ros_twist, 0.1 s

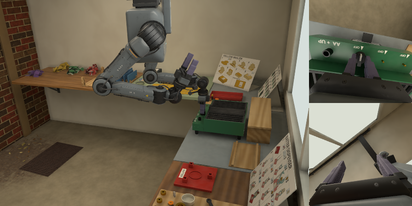R 233 -201 598, 45 2 89, -19 98 7, 94. L 319 273 112, 1 0 -100, 26 97 0, 28. Base. Camera 191 -1574 932, -10 92 -38, 99 9 -5

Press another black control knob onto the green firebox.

right_twist: {linear: {x: 0.000, y: 0.000, z: 0.000}, angular: {x: 0.00, y: 0.00, z: 0.00}}
right_gripper: {position: 0.094}
left_twist: {linear: {x: 0.000, y: 0.000, z: 0.000}, angular: {x: 0.00, y: 0.00, z: 0.00}}
left_gripper: {position: 0.028}
cmd_vel: {linear: {x: 0.000, y: 0.000}, angular: {z: 0.00}}
